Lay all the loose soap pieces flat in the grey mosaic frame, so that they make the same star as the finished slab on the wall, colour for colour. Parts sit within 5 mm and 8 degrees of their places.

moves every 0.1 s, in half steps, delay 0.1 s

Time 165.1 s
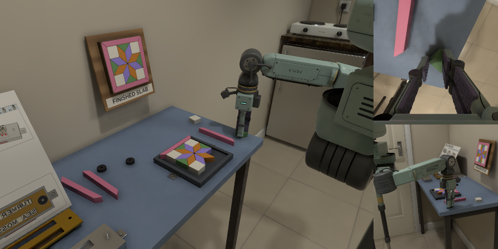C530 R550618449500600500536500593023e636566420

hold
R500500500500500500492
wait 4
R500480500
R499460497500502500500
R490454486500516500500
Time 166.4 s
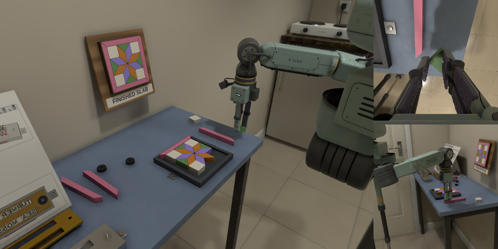C530 R544608440500600501566499575023e632557421

R453492433500578500500
R452496435499578502500
R453498433499580502500
R454500436497578501500
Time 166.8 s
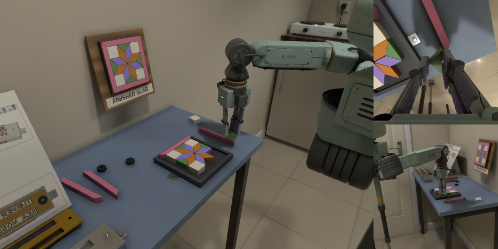C530 R534607427500600501596499529023e625548424

R453500433497580501500e451460513
R452502435500580500500e445486526
R452502435500578500500e442510535
R455504439499574502500e439514532
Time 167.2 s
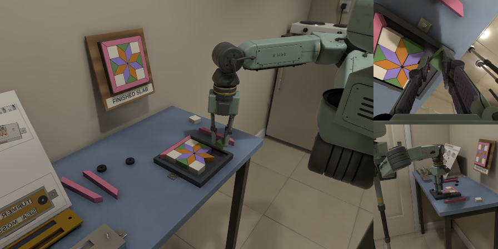C530 R523607412501600500595500468023e613544429

R459506446499568502500
R470508458499552502500
R480508472500536500500
R490506486498518499500
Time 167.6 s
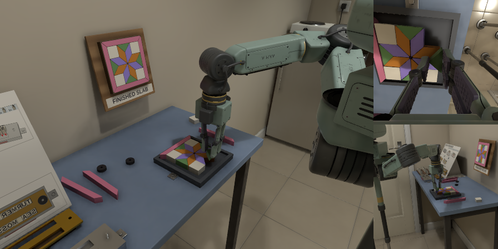C530 R518609404500600501580500440023e604540431

hold
hold
hold
R502500501
